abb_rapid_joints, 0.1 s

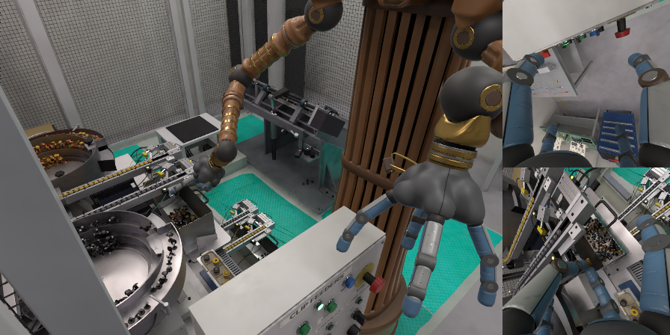R joints 77 54 -120 106 13 -98 -40, 554 -483 370, 14 -61 -78, 11 79 -60, 1, tips 0 -10 178, 122 0 174, 0 11 179, -122 0 174. L joints 71 72 -73 124 61 -101 63, 672 413 762, 39 10 -92, -85 -35 -40, 195, tips 0 110 179, 110 0 179, 0 -110 179, -110 0 179. Torso joints 631. Base. Camera 1075 503 1220, -52 -62 -58, -75 66 -5
T_ROB_R: MoveAbsJ [76.8,53.9,-120.3,106.1,12.6,-97.6,-39.8], vmax, fine, tool0;
T_ROB_R: g_MoveTo 1.0;
T_ROB_R: Set_thumb [0.0,-9.5,178.2];
T_ROB_R: Set_index [122.0,0.0,173.9];
T_ROB_R: Set_middle [-0.2,11.1,178.8];
T_ROB_R: Set_ring [-121.7,0.0,174.3];
T_ROB_L: MoveAbsJ [71.2,71.5,-73.2,123.6,61.1,-101.1,63.3], vmax, fine, tool0;
T_ROB_L: g_MoveTo 195.4;
T_ROB_L: Set_thumb [0.0,109.8,178.8];
T_ROB_L: Set_index [109.8,0.0,178.8];
T_ROB_L: Set_middle [0.0,-109.9,178.8];
T_ROB_L: Set_ring [-109.8,0.0,178.8];
Set_torso [630.7];
Set_base [0.0,0.0,0.0];

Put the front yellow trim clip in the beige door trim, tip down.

T_ROB_R: MoveAbsJ [73.3,50.9,-122.3,103.5,10.1,-96.3,-38.2], vmax, fine, tool0;
T_ROB_R: g_MoveTo 0.3;
T_ROB_R: Set_thumb [0.0,-6.4,176.4];
T_ROB_R: Set_index [126.2,0.0,171.3];
T_ROB_R: Set_middle [-0.2,5.9,175.8];
T_ROB_R: Set_ring [-126.5,0.0,171.5];
T_ROB_L: Set_index [109.9,0.0,178.8];
Set_base [0.1,0.1,0.0];
